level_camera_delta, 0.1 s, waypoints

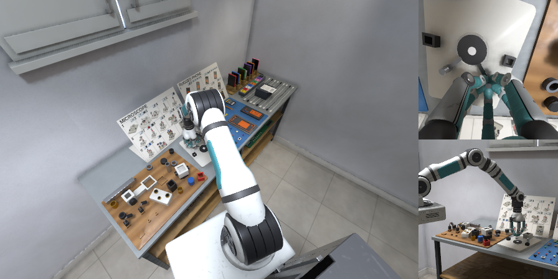R -102 850 700, 7 100 -4, -100 7 -2, 9, tips 0 -12 146, 12 -4 146, 7 10 146, -7 10 146, -12 -3 146. Base. Camera 904, 0 75 66, 100 0 0

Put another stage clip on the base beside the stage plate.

R501500500500500500491t499509495i487504492m491487491r509487491l515507490 B500500500
